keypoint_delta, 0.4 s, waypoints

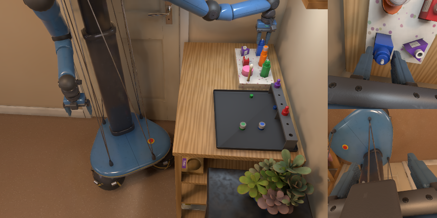R -475 1014 967, -4 99 13, -100 -3 -6, 94. L 505 880 1336, 0 100 0, -99 0 10, 36. Base. Camera 1821, -3 72 69, 100 5 0

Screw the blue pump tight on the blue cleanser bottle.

R500500500 L501500500518500487480500513 B500500500
